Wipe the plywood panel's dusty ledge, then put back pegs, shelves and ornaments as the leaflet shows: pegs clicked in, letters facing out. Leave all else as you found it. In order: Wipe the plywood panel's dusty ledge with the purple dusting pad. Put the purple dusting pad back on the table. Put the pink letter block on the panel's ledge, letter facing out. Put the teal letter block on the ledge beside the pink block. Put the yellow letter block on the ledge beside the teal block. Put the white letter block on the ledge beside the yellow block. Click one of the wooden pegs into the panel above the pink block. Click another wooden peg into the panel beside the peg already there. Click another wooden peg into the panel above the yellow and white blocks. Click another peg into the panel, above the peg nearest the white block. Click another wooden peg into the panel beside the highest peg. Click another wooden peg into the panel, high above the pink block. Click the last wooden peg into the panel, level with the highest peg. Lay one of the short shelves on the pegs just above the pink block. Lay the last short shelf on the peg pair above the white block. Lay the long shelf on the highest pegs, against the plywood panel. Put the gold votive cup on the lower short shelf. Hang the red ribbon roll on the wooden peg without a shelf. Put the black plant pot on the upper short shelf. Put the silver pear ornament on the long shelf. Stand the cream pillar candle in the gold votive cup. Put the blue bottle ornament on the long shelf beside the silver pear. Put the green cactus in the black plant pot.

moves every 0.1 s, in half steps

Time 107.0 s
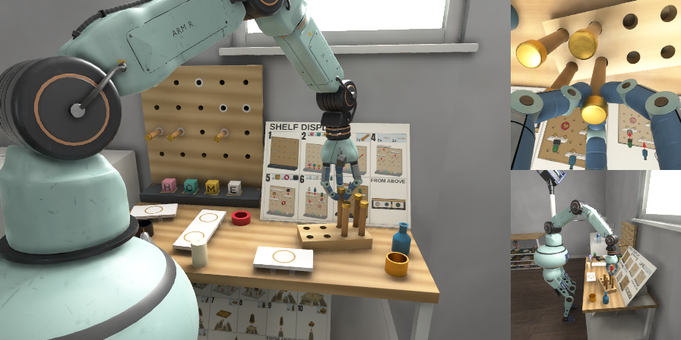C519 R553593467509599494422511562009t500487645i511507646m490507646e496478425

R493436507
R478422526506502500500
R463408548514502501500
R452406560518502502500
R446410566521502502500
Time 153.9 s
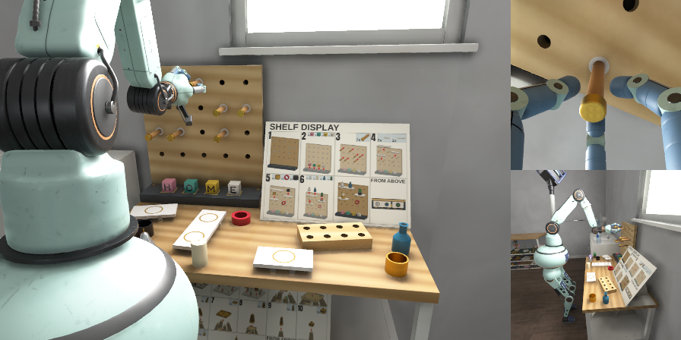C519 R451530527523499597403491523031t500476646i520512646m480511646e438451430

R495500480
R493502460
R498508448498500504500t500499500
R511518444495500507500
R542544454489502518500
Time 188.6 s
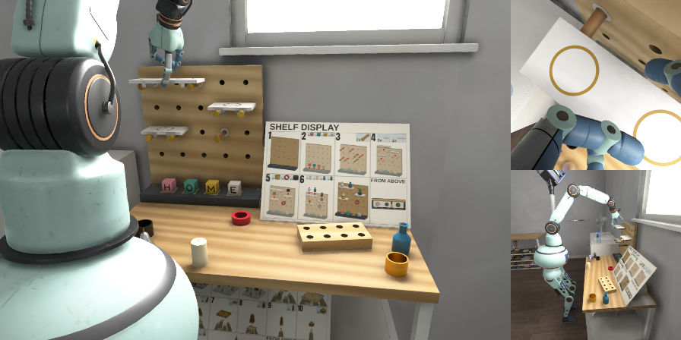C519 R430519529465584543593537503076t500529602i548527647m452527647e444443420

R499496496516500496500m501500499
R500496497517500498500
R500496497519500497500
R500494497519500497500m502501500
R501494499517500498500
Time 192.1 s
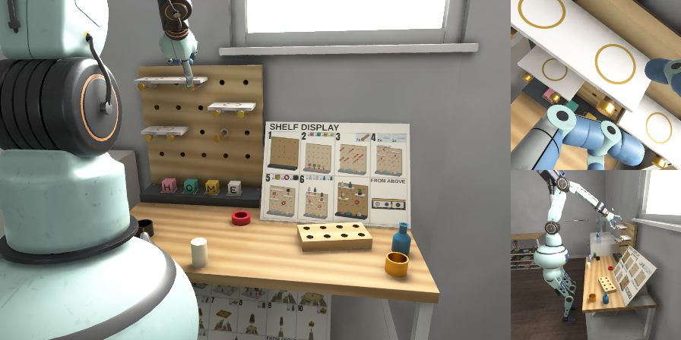C519 R449520521488566574599511506076t500529602i548527647m453527646e444432401

R609570489488518475500
R611566485488518475500
R611564482490518474500
R613564475490516474500
R610562472490516474500
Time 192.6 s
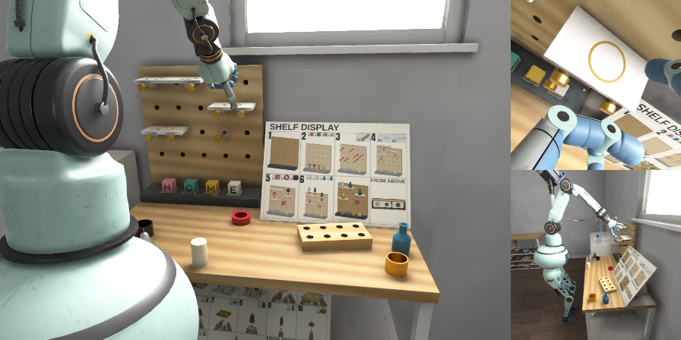C519 R480537516514573567599488491076t500529602i548527647m453527646e450436408

R610562466487516474500
R609562462487514474500
R608564455485512475500
R604566450485510475500
R599566445485510475500
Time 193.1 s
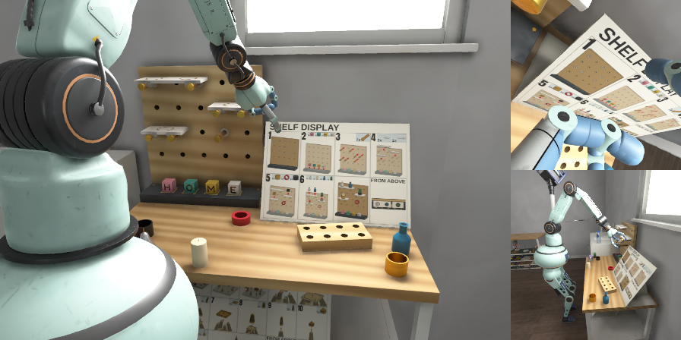C519 R509554504538575555592465484076t500529602i548527647m453527646e458442416

R596564442484508477500
R595564435481508477500
R591566430481506477500
R588566424482506478500
R585564421481504479500
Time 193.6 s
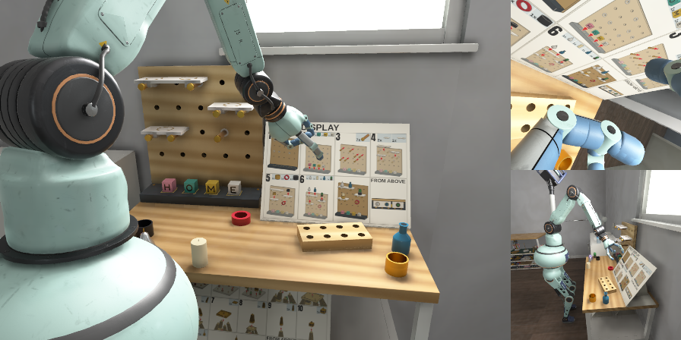C519 R534571485555573541582445487076t500529602i548527647m453527646e470451421

R580562421481502479500
R576564417480502481500
R569564412481502482500
R566564406481500482500
R559564405481498482500
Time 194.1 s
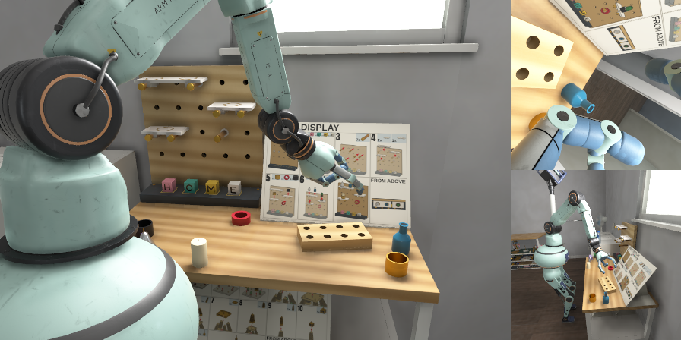C519 R554588461567569528572431498076t500529602i548527647m453527646e485463423

R554566402481498485500
R547566400482496487500
R541568394482496487500
R531566395484496488500
R521562405486494491500
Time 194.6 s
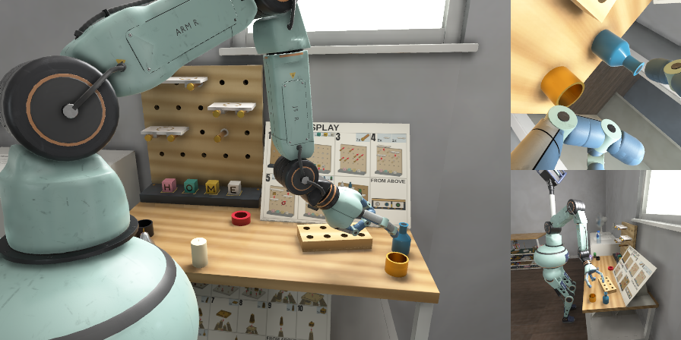C519 R565605433574564520563424513076t500529602i547527647m453527646e502478419

R512550424489494494500
R505534449494496497500
R501516475
R499506493499500499500
hold
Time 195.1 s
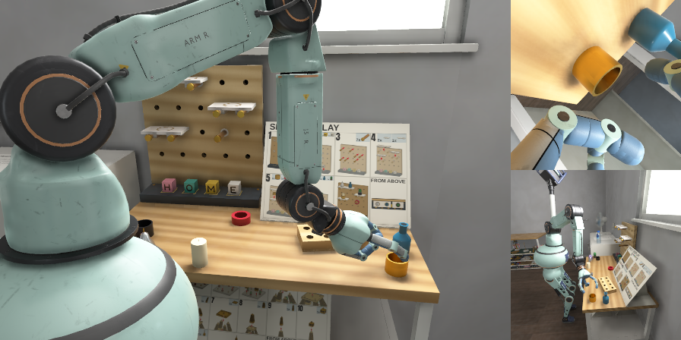C519 R566612424575563520561423517076t500528603i547527647m453527646e510485414

hold
R511510503
R521524505
R525532507
R527532508
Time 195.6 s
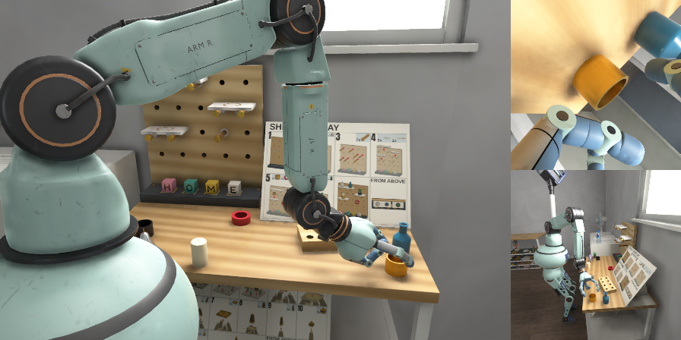C519 R571617425575563519561423517076t500529602i547527647m453527646e512490415

R524528505
R520524504
R511514503
hold
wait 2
Ri491495500m510495500
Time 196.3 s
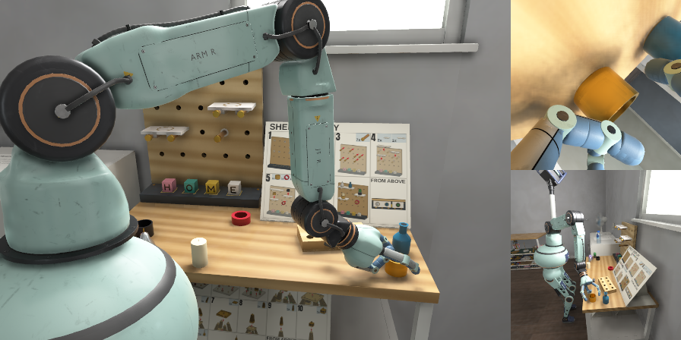C519 R574621426575563519561423517076t500529602i547527647m453527646e514495414

Ri492495501m508496501
Ri492495501m507496501
Ri493496501m507496501
Ri492496501m507496501
Ri492496500m507495500
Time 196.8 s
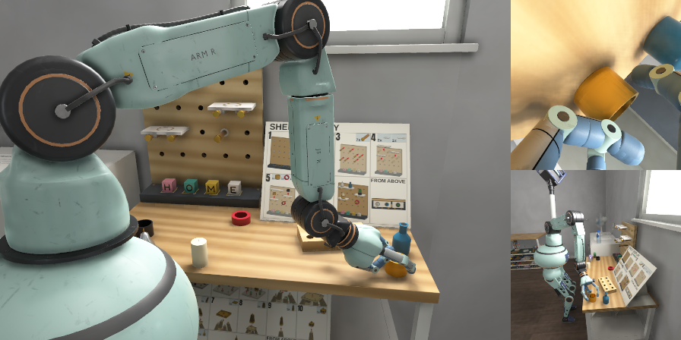C519 R574621426575563519561423517059t500529602i536521648m464521648e514495414

Ri492495500m508495500
Ri492495500m508495500
Ri492495499m508496500
Ri491495499m508496499
Ri491496498m509496498
hold
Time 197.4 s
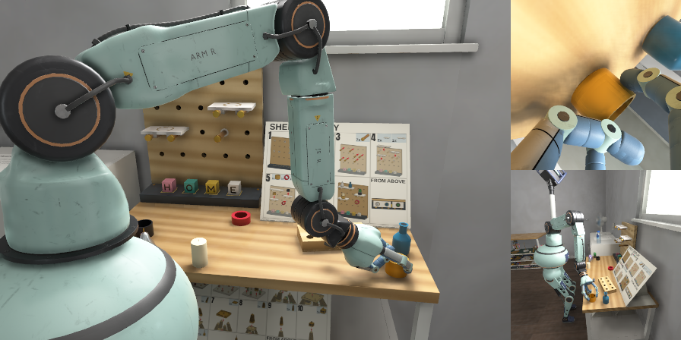C519 R574621426575563519561423517048t500529602i529516649m471516648e514495414

R500498500
R500480500
R500460503
R494446517501496501500
R483440538503488503500
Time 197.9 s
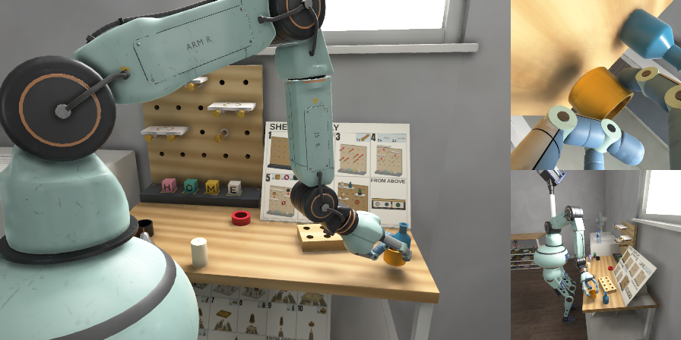C519 R573612429574564522561423518046t500528603i529514648m471514648e512488414

R465446568504478504500
R449456596506470503500
R436466605505464506500
R426468606505462506500
R420468599504462507500
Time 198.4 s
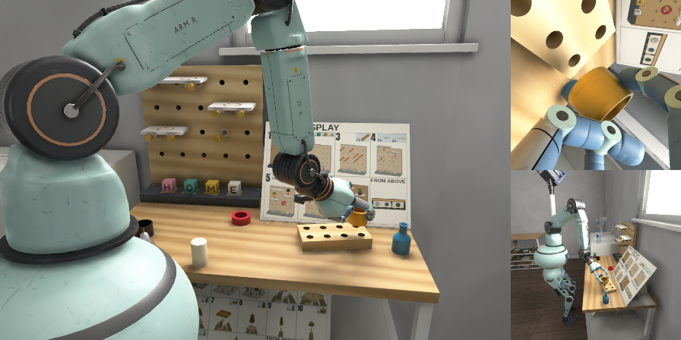C519 R557601455561565544557425533046t500529602i529514648m471514648e501476419

R413468594504462507500
R407470588504460507500
R405472582502460509500
R399470577501462507500
R394468571501462507500
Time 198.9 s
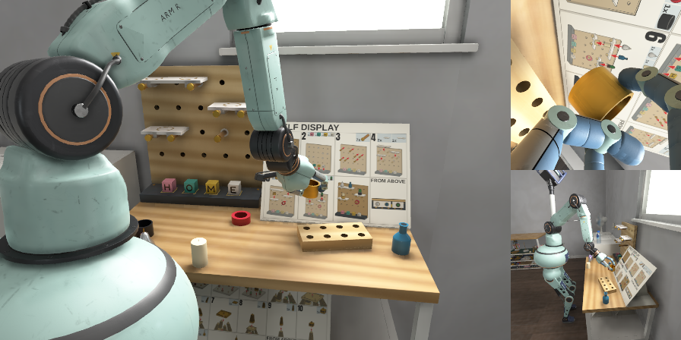C519 R530593478538568563547427550046t500529602i529514648m471514648e489467424

R387470566501460507500
R386470559498458507500
R382472549497458506500
R378472542497458506500
R374472534497458506500
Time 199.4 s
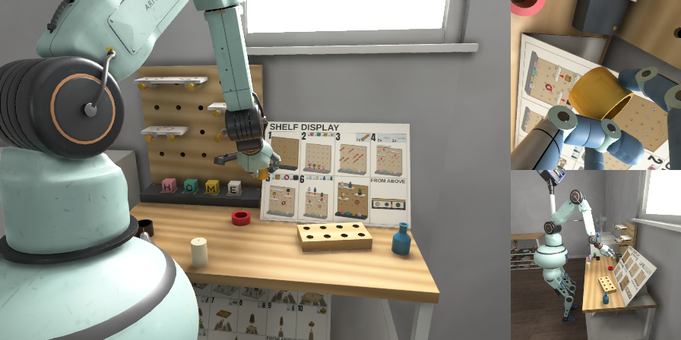C519 R497585492509571570528430566046t500529602i529514648m471514648e475459427

R373468530496456504500
R378462530499458501500
R381456533503460500500
R386446542507464502500
R392438551511468503500
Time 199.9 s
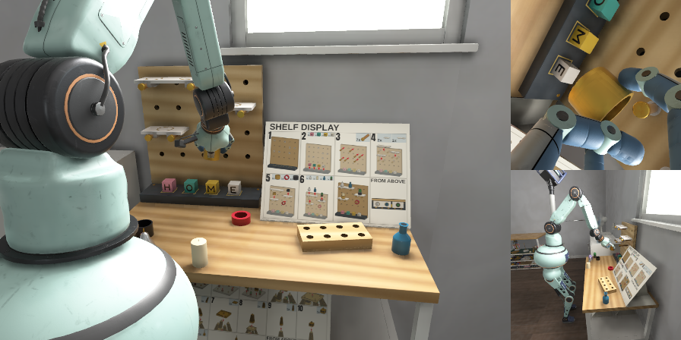C519 R465573502484569570504429571046t500529602i529514648m471514648e461451425

R400436557514472501500
R404438564516474499500
R406446575514476498500
R410456585513480493500
R416468591510484488500
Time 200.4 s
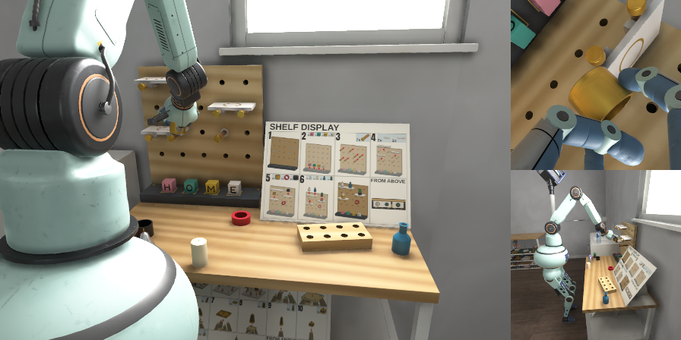C519 R439559522472562573486422561046t500529602i529514648m471514648e449448426

R423478590508488485500
R440490574506492486500
R460496551505496490500
R481500526503498494500
hold
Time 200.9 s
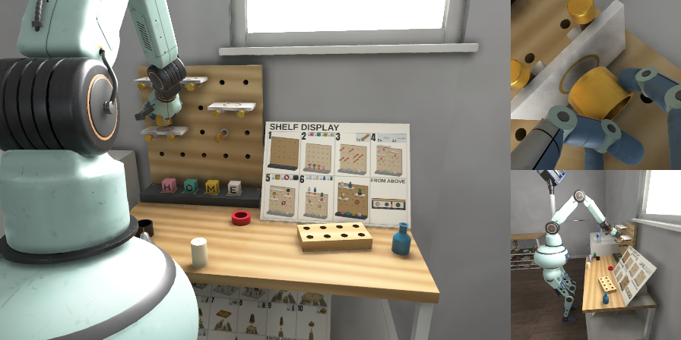C519 R427557536473562574476421557046t500529602i529514648m471514648e442453431

R500500500500500500500
hold
hold
R500504506497500500500
R500508511496502501500
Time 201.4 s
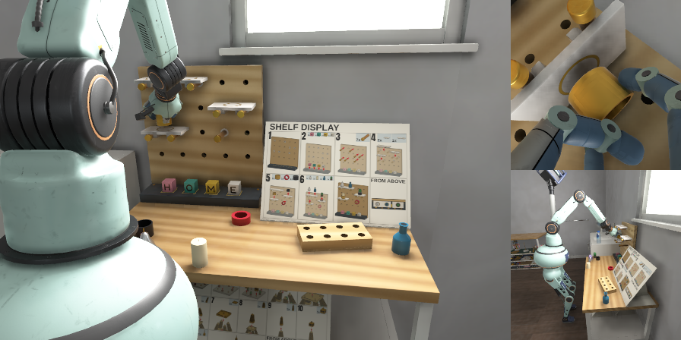C519 R427557537474563573476422558046t500528603i529514648m471514648e441454432

R499518514
R501524510
R501518504
hold
hold
hold
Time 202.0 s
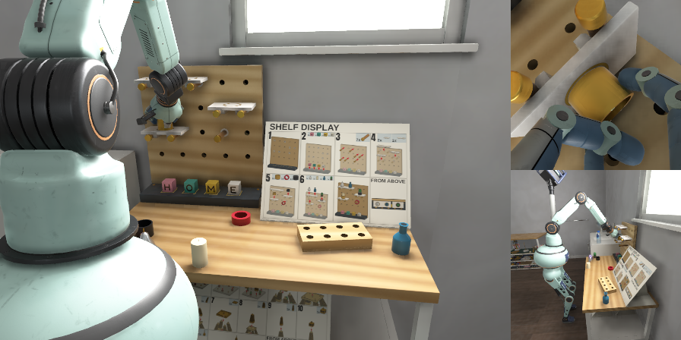C519 R427561539474563573477422559046t500529602i529514648m471514648e441457435

Ri508505500m492505500
hold
Ri509505501m491505501
Ri507505499m492505499
Rm496504499
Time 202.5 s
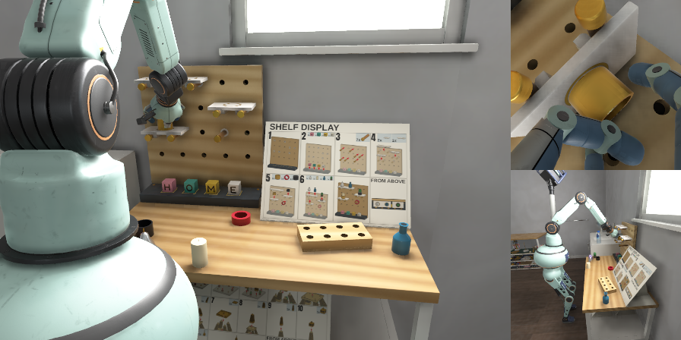C519 R427561539474563573477422559060t500529602i538519649m462519649e441457435

Ri501503498
Rm500502499
hold
hold
R503486489
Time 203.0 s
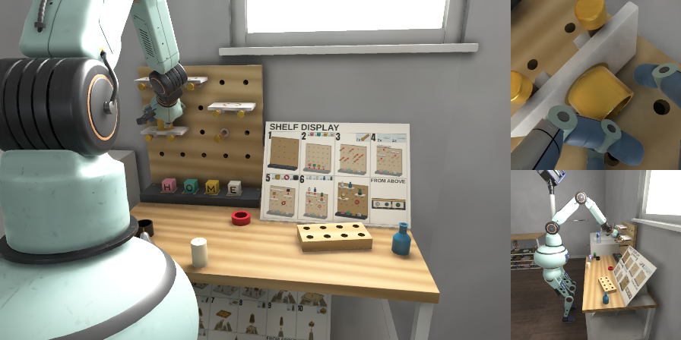C519 R427561538474563573477422559063t500529602i539522647m461522647e441457435

R508470476
R513460467
R516462461497500500500
R529490454493504501500
R542526445487510501500
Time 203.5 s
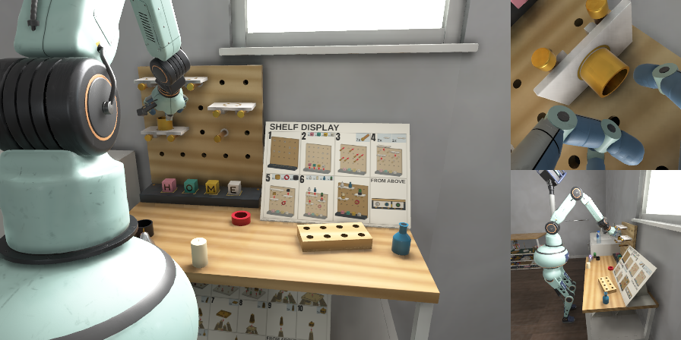C519 R433555528475565572478424562063t500528602i539522647m461523647e443448426

R552562441484514504500
R558584439483516505500
R563596442487516507500
R564598446494516508500
R567596449498520507500
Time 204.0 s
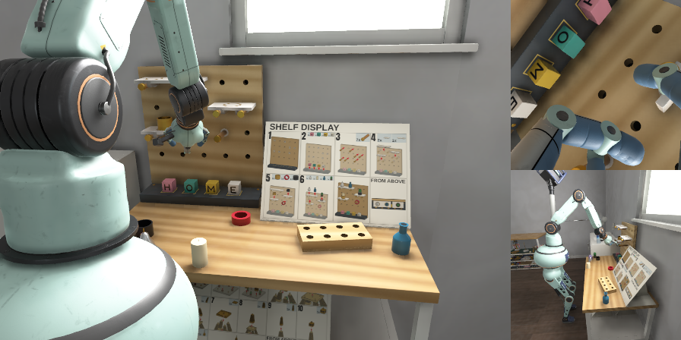C519 R449578512481571568493430571064t500529602i539522647m461523647e451454431

R571596448498526504500
R573588444496528501500
R576584438496528498500
R576578435497528494500
R575574431495530491500
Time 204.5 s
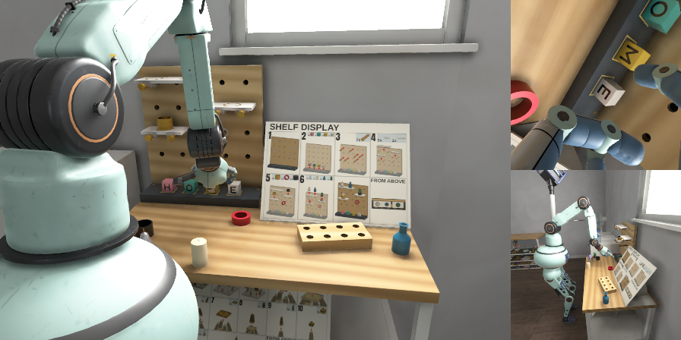C519 R470602495499573568511432573064t500529602i539522647m461523647e463469439

R571566426492528488500
R564558428492524488500
R549544441493520490500
R533530459495514491500
R515514481
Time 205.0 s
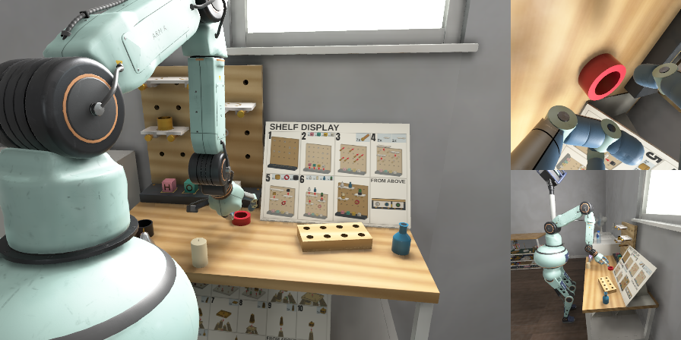C519 R484614480517576563519435574063t500529602i539522647m461523647e471479442

hold
R500500500
hold
Ri503502500m497502500
hold
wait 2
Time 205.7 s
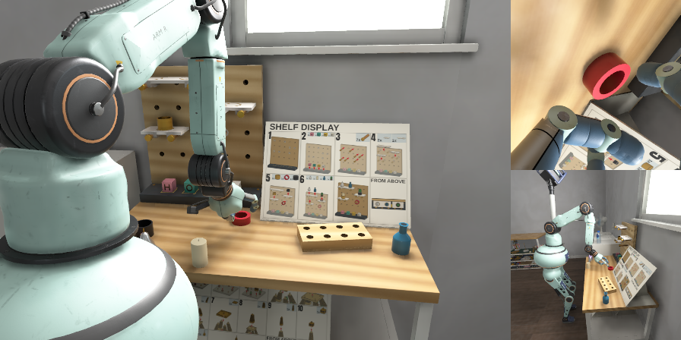C519 R484614480517576563519435574068t500529602i542524647m458524647e471479442

hold
hold
hold
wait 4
R504512510
R506524519
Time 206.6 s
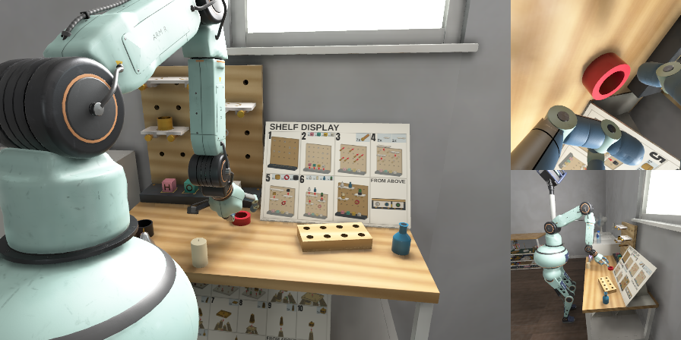C519 R484615481517576563519435573068t500529602i542524647m458524647e471480443

R506530524
R507530526
R508530523
R506524521
R504514513
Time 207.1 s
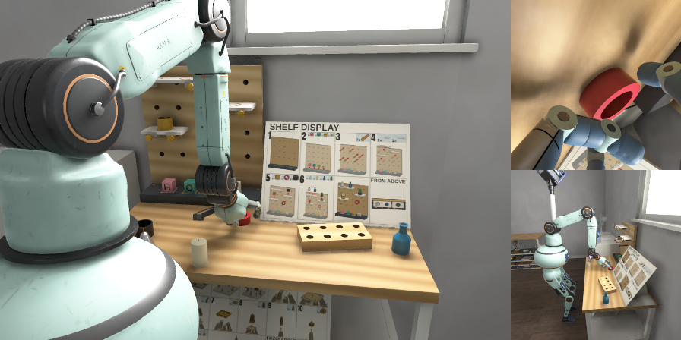C519 R486623487517576563519435574068t500528603i542524647m458524647e472488446

hold
hold
Ri493496500m507496500
Ri494497500m506496500
Ri494497500m506497500
Ri495497500m506497500
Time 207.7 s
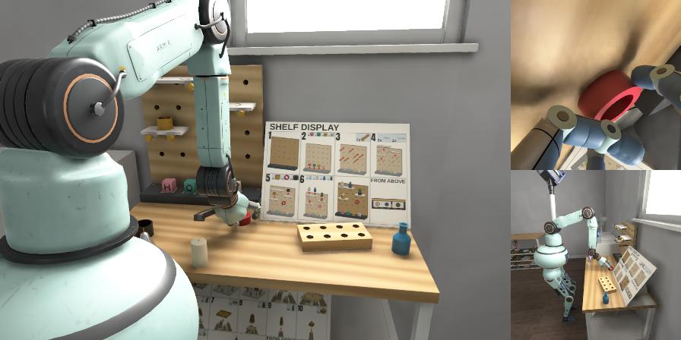C519 R486623487517576563519435574060t500528603i537521647m463521647e472489446

Ri495497500m505497500
Ri495497500m505497500
Ri495497500m505497500
hold
Ri495498500
Rm505498500
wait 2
R499482499
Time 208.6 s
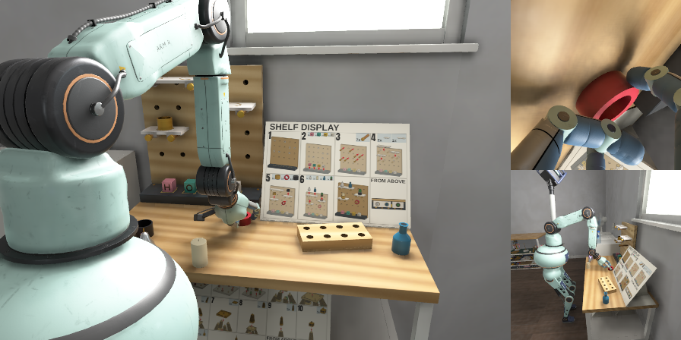C519 R486623487517576563519435573055t500529602i534519648m467519648e472488446

R499460501501498499500
R498444513506490495500
R496440522510482491500
R493448542518466481500
R488462558527452473500
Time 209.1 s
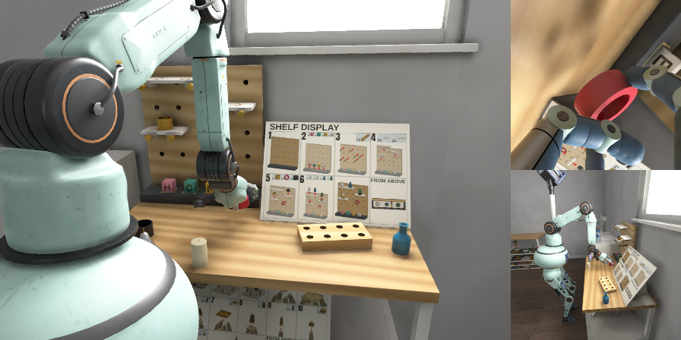C519 R485610493513569571502428570054t500528602i534518648m467518648e471479442

R482470560532446470500
R477470554534446469500
R470466547538446468500
R464466538542448469500
R463466528544450471500
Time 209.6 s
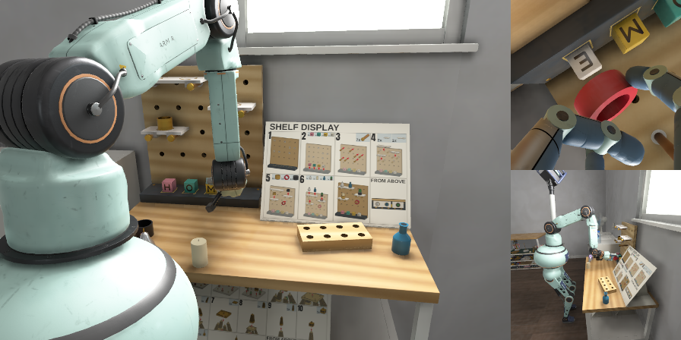C519 R477600507490542590452418533054t500529602i534518648m467518648e476487443

R461464517546452471500
R460460507551454472500
R462456500553456472500
R473448497558462474500
R487442498562470476500
